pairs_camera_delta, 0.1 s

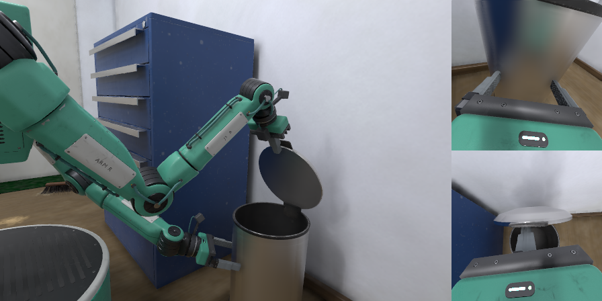R 161 -5 790, 38 69 61, 74 17 -65, 0. L 22 342 825, 93 30 22, 16 19 -97, 110. Camera 715, 3 -98 -20

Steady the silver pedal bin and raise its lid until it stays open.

R: position x=+35 y=-20 z=+26 rotation rx=+1.1 ry=+0.3 rz=-1.3 | L: position x=+1 y=+0 z=+0 rotation rx=+0.0 ry=-0.2 rz=-0.1
